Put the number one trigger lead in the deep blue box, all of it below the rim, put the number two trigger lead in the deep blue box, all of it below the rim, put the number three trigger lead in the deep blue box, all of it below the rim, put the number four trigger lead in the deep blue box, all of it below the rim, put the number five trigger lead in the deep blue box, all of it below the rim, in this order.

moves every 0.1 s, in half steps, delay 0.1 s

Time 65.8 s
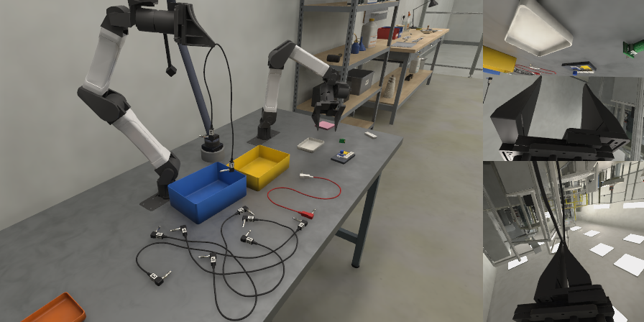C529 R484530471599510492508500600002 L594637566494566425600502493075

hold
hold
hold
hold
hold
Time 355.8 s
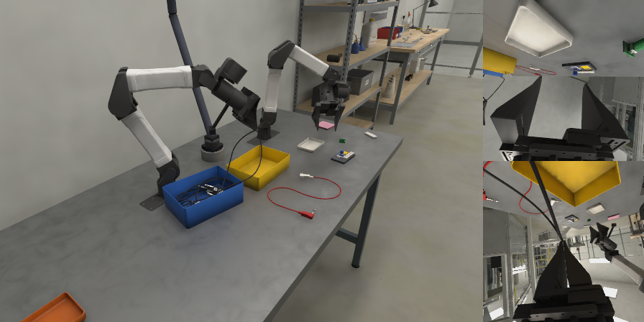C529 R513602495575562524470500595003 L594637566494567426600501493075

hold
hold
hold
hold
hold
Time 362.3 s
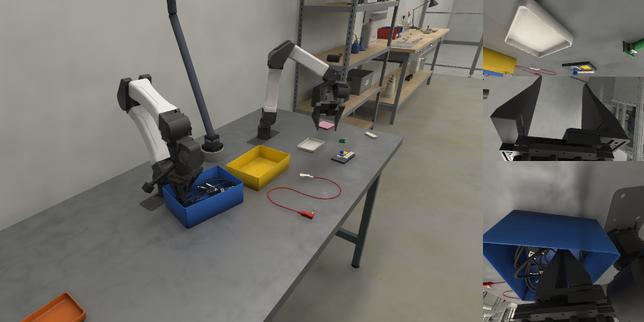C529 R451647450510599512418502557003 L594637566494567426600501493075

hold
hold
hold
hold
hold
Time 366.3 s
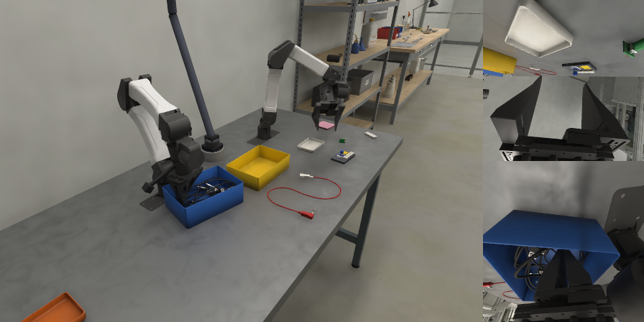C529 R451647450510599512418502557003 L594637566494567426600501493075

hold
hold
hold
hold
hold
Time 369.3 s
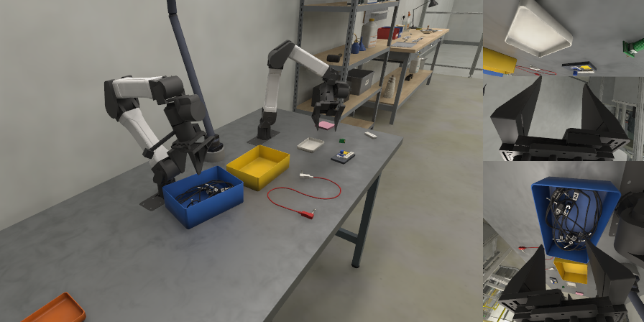C529 R461621452531595499426525563074 L594637566494567426600501493075

hold
hold
hold
hold
hold
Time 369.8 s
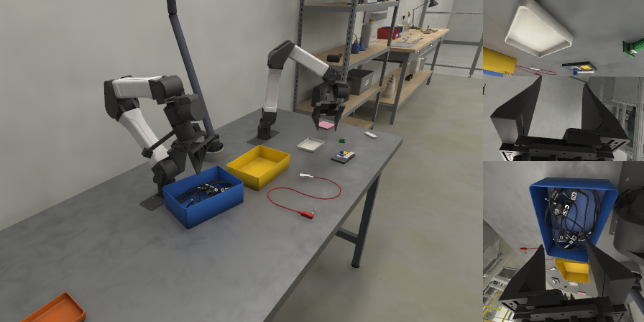C529 R461620452531595499427524564074 L594637566494567426600501493075

hold
hold
hold
hold
hold
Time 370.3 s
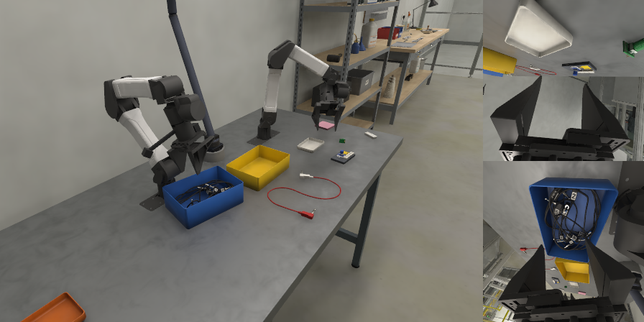C529 R461620452531595499427524564074 L594637566494567426600501493075

hold
hold
hold
hold
hold
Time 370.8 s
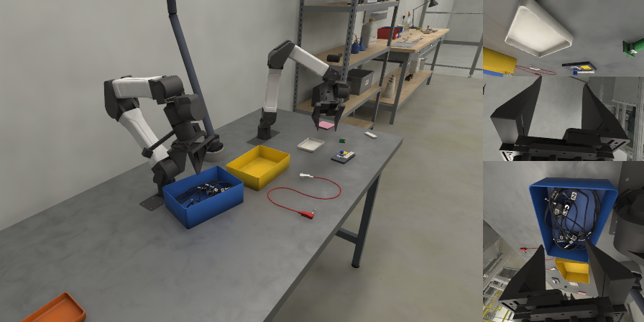C529 R461620452531595499427525564074 L594637566494567426600501493075

hold
hold
hold
hold
hold
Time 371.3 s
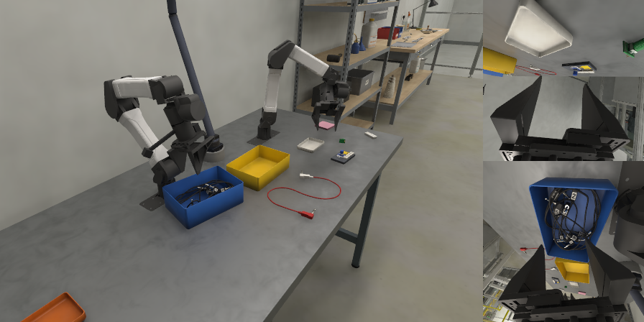C529 R461620452531595499427525564074 L594637566494567426600501493075

hold
hold
hold
hold
hold
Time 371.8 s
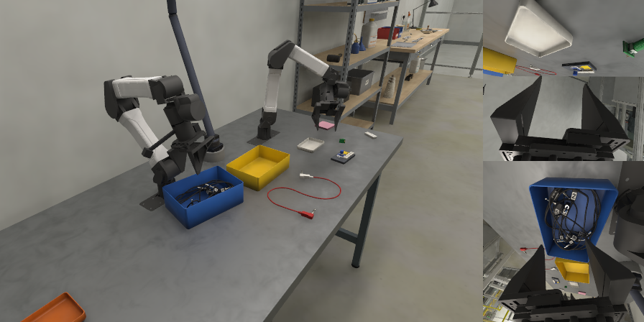C529 R461620452531595499427525564074 L594637566494567426600501493075

hold
hold
hold
hold
hold
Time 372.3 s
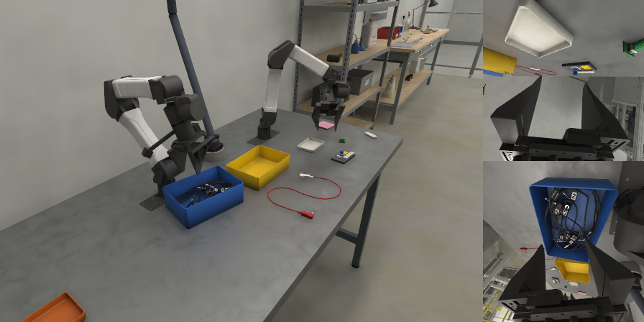C529 R461620452531595499427525564074 L594637566494567426600501493075

hold
hold
hold
hold
hold
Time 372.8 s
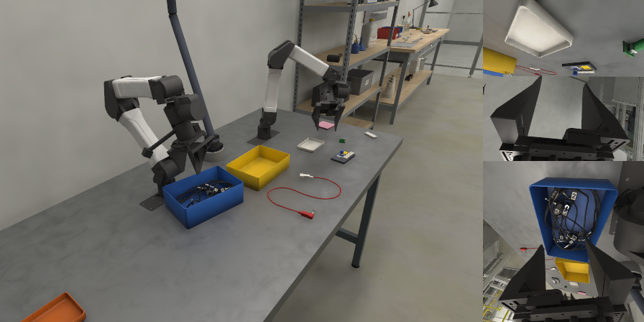C529 R461620452531595499427525564074 L594637566494567426600501493075

hold
hold
hold
hold
hold
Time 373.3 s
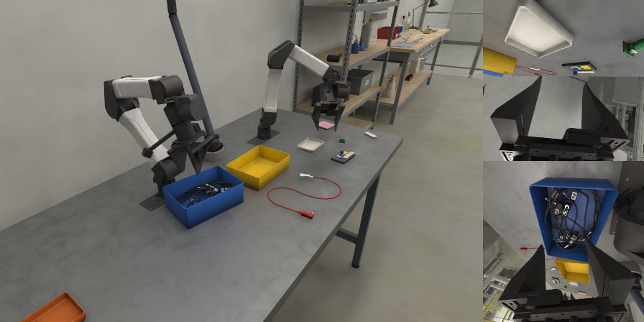C529 R461620452531595499427525564074 L594637566494567426600501493075

hold
hold
hold
hold
hold
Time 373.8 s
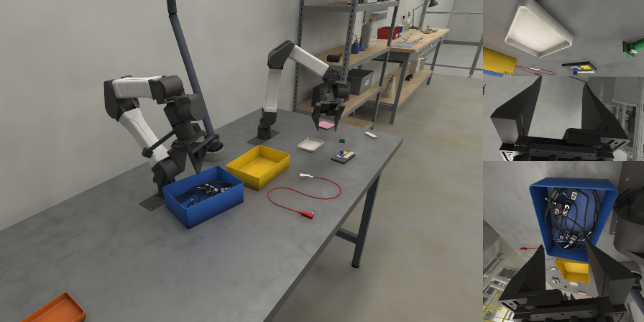C529 R461620452531595499427525564074 L594637566494567426600501493075

hold
hold
hold
hold
hold
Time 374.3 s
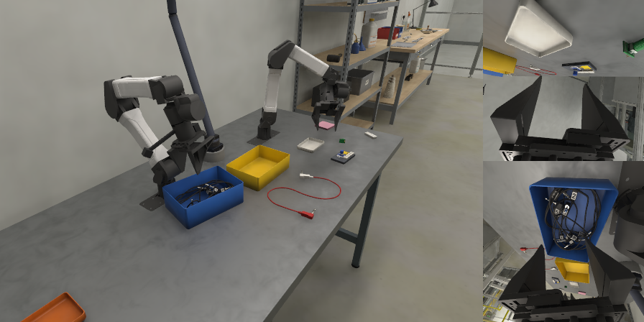C529 R461620452531595499427525564074 L594637566494567426600501493075

hold
hold
hold
hold
hold
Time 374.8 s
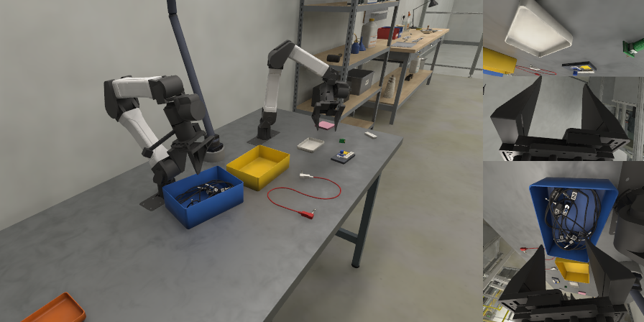C529 R461620452531595499427525564074 L594637566494567426600501493075

hold
hold
hold
hold
hold
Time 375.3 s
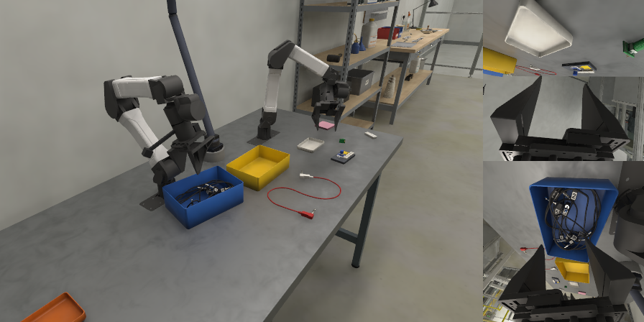C529 R461620452531595499427525564074 L594637566494567426600501493075

hold
hold
hold
hold
hold
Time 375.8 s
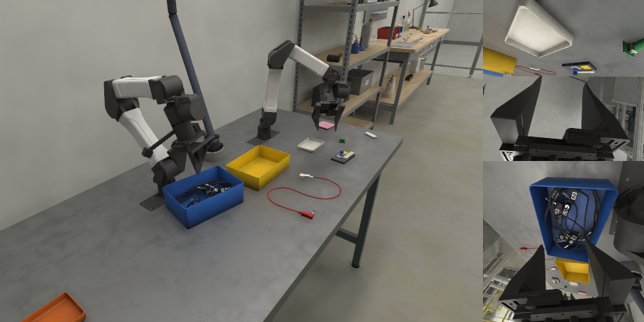C529 R461620452531595499427525564074 L594637566494567426600501493075

hold
hold
hold
hold
hold
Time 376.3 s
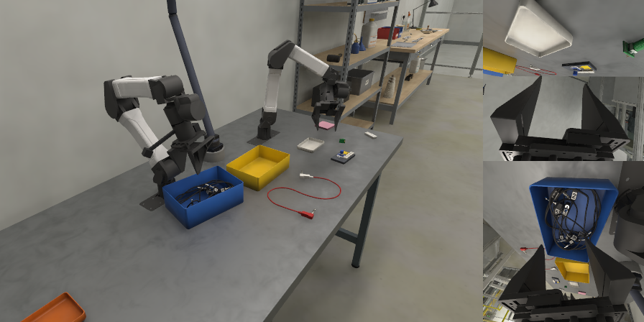C529 R461620452531595499427525564074 L594637566494567426600501493075

hold
hold
hold
hold
hold
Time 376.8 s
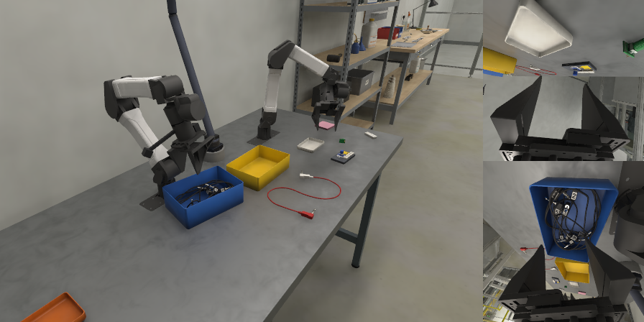C529 R461620452531595499427525564074 L594637566494567426600501493075

hold
hold
hold
hold
hold
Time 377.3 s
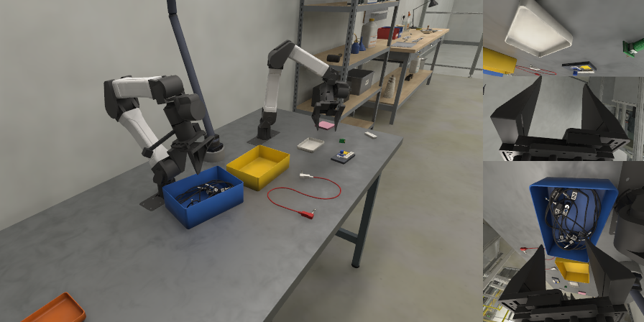C529 R461620452531595499427525564074 L594637566494567426600501493075

hold
hold
hold
hold
hold
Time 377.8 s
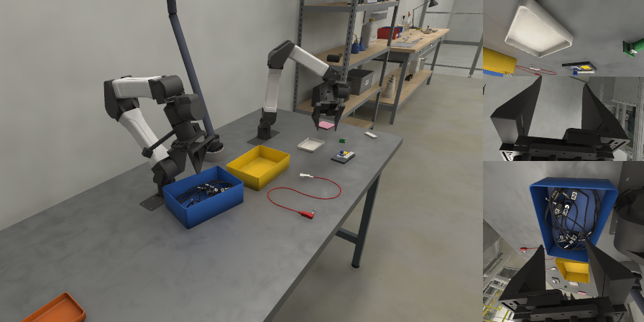C529 R461620452531595499427525564074 L594637566494567426600501493075

hold
hold
hold
hold
R498490494501510499500
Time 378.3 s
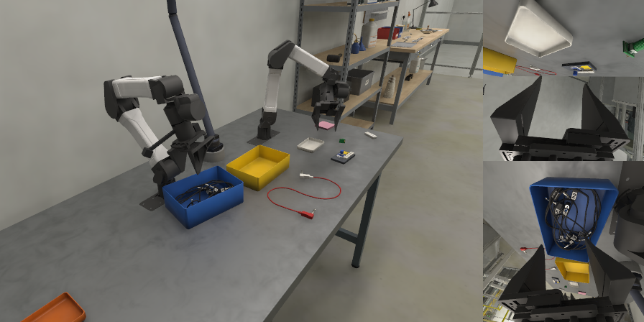C529 R461620452531595499427525564074 L594637566494567426600501493075

R499488487506522498500
R502482472516542494500
R507476459523558490500
R509472447532572485500
R514470440535578480500
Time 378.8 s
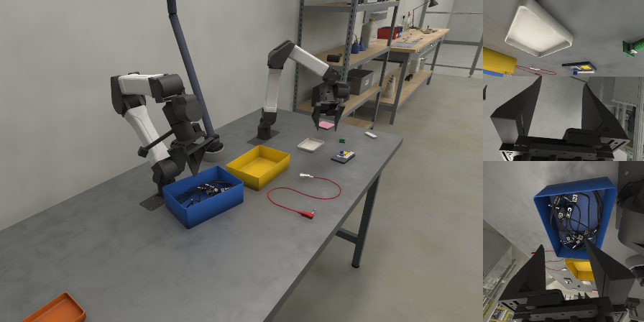C529 R460619447532595498442521579074 L594637566494567426600501493075

R516468430536582474500
R519470422533582471500
R521474412528584465500
R520476405518584460500
R520482399510586454500
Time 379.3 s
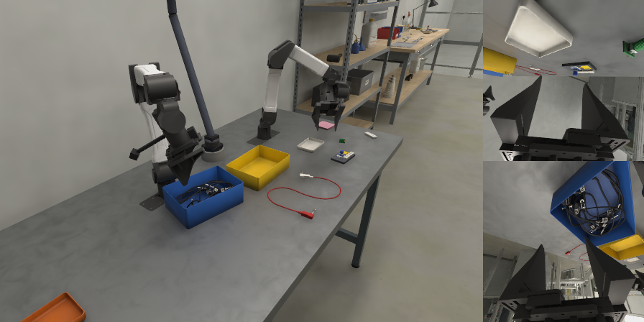C529 R460615433541591497491508599074 L594637566494567426600501493075

R521486394502584451500
R522490389495582446500
R522496389488576444500
R519502403489564448500
R518496420487548455500
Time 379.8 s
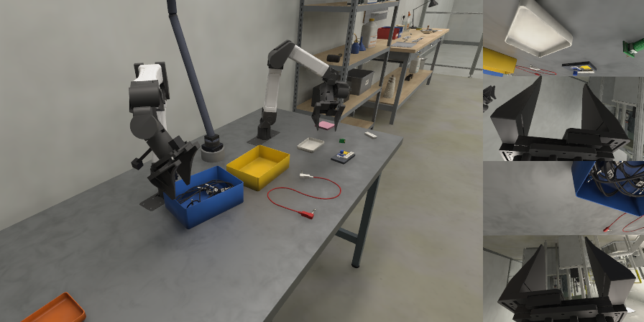C529 R460615415556577471544501590074 L594637566494567426600501493075

R518484442486532467500
hold
hold
hold
hold
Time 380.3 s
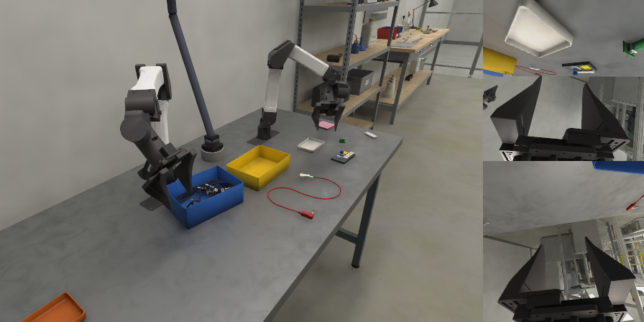C529 R462614407561568460555500583074 L594637566494567426600501493075

R504496499
hold
hold
hold
hold
